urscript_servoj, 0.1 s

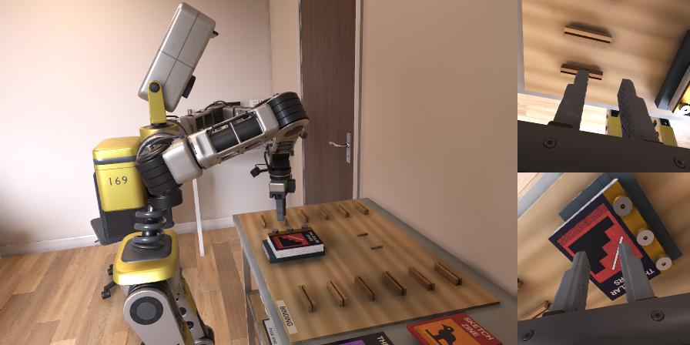R joints 111 4 -119 99 -71 61 109, 375 28 150, 0 0 -100, 42 91 0, 30. L joints 99 55 -96 101 -85 90 -134, 450 260 216, 0 0 -100, 0 -100 0, 30. Torso joints 464. Base. Camera 112 -1045 604, 17 95 -27, 98 -20 -5
servoj([1.9326, 0.0629, -2.0846, 1.7213, -1.2396, 1.0591, 1.9109]) # right
rq_move(186) # right
servoj([1.7241, 0.9605, -1.6827, 1.7701, -1.4813, 1.5622, -2.3399]) # left
rq_move(184) # left
set_torso([0.464])
set_base([0.000, 0.000, 0.0000])

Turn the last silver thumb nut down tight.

servoj([2.0030, 0.1966, -2.0602, 1.7792, -1.1946, 1.1251, 1.8233]) # right
set_base([0.000, 0.000, -0.0001])
